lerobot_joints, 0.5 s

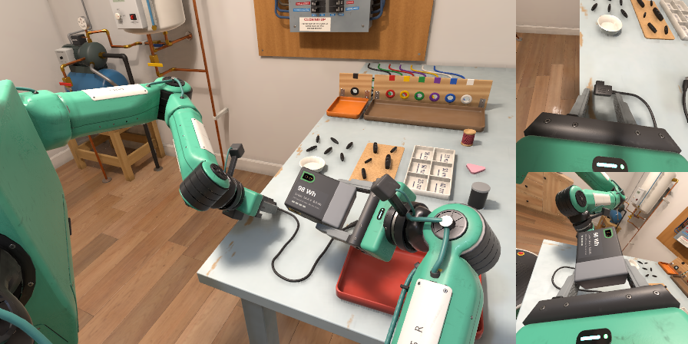R joints 36 31 -22 100 -69 84 -94, 552 -111 139, -18 94 -28, 75 32 58, 75. L joints 77 27 -101 126 -149 108 119, 517 106 19, 67 27 -69, 37 -93 0, 46. Torso joints 519. Camera 245 -489 527, 35 77 -54, 88 -47 -10
{"right_j1.pos": 35.8, "right_j2.pos": 30.6, "right_j3.pos": -22.0, "right_j4.pos": 99.6, "right_j5.pos": -68.6, "right_j6.pos": 84.1, "right_j7.pos": -93.8, "right_grip.pos": 68, "left_j1.pos": 77.3, "left_j2.pos": 26.9, "left_j3.pos": -101.1, "left_j4.pos": 125.8, "left_j5.pos": -149.0, "left_j6.pos": 108.1, "left_j7.pos": 118.8, "left_grip.pos": 42, "t1.pos": 519.4}

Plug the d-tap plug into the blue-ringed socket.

{"right_j1.pos": 35.8, "right_j2.pos": 30.5, "right_j3.pos": -21.9, "right_j4.pos": 99.6, "right_j5.pos": -68.4, "right_j6.pos": 84.0, "right_j7.pos": -93.8, "right_grip.pos": 59, "left_j1.pos": 79.1, "left_j2.pos": 27.2, "left_j3.pos": -103.0, "left_j4.pos": 125.0, "left_j5.pos": -148.1, "left_j6.pos": 105.9, "left_j7.pos": 119.6, "left_grip.pos": 42, "t1.pos": 520.0}
